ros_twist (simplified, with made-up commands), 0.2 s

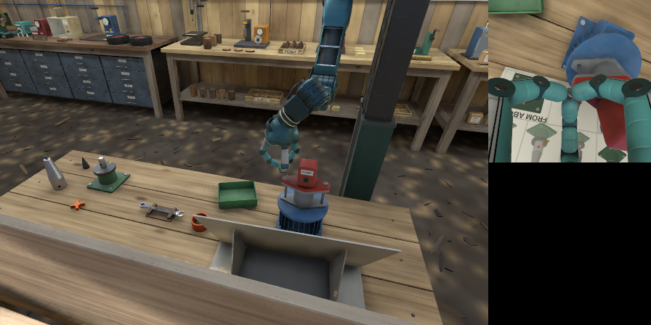R 161 414 220, -3 4 -100, -99 12 3, 7, tips 0 -12 135, 11 6 136, -10 6 136. Base. Camera 50 1076 692, 27 -78 -56, -95 -32 -1

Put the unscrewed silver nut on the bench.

twist: {linear: {x: 0.096, y: -0.148, z: -0.152}, angular: {x: -0.01, y: 0.03, z: -0.94}}
gripper: {position: 0.000}
thumb: {thumb_x: 0.000, thumb_y: 0.000, thumb_z: 0.000}
index: {index_x: 0.000, index_y: 0.000, index_z: 0.000}
middle: {middle_x: 0.000, middle_y: 0.000, middle_z: 0.000}
cmd_vel: {linear: {x: 0.000, y: 0.000}, angular: {z: 0.00}}
